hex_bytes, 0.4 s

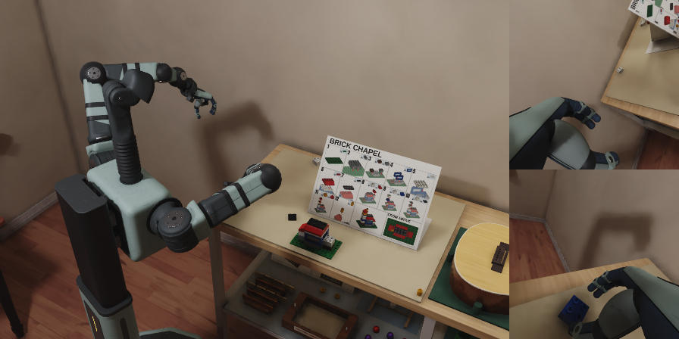R -94 1282 1616, -30 95 0, 1 0 100, 46, tips 13 10 104, 20 68 105, 5 69 105, -8 33 55. L -206 1003 1779, 0 100 0, -81 0 -58, 45, tips 13 -10 104, 20 -68 105, 5 -68 105, -8 -34 56. Base. Camera 1335, -1 58 81, 100 2 0

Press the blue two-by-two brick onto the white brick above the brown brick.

8048109137FC80381B6B880080080080080080080080080080080080080080080080080080071A800800800800800800800800800800800800800800800
